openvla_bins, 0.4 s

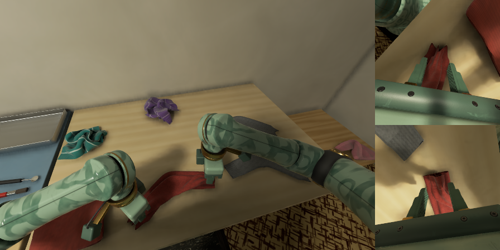R 71 159 529, 0 71 70, -1 70 -71, 42. L -145 238 449, 0 71 71, -79 -44 44, 42. Base. Head -15 45. Camera 1317, 0 -71 -71

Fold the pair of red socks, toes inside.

135 125 128 128 137 137 96 127 133 130 128 128 128 89 128 128 128 128 128
